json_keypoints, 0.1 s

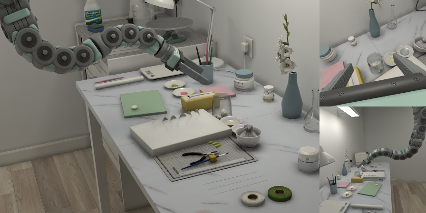R 765 -103 175, 75 -23 -62, -30 -95 0, 110. Base. Camera 42 -1822 829, 28 88 -38, 94 -33 -7
{"arm": {"points": [675.1, -75.3, 249.0, 784.8, -41.0, 175.3, 746.2, -165.1, 174.8]}, "base": [0.0, 0.0, 0.000]}

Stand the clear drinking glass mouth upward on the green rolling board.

{"arm": {"points": [676.1, -75.9, 246.5, 785.8, -41.7, 172.9, 747.1, -165.8, 172.4]}, "base": [0.0, 0.1, 0.000]}
